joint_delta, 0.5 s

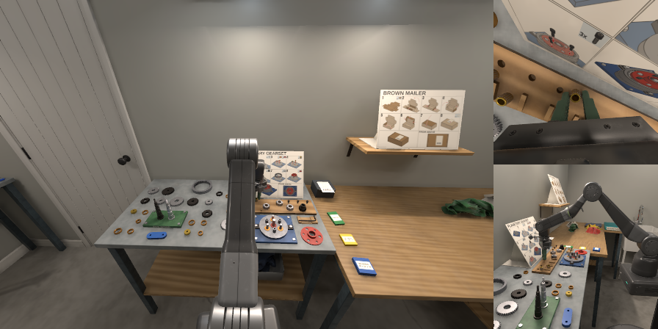R joints 7 60 58 0 62 -32, 690 -138 887, 0 0 -100, 42 -91 0, 23. Torso joints 484. Base. Camera -77 -9 1553, 87 -8 -49, -9 -100 0

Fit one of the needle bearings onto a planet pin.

R502471508500521498487 B500500500
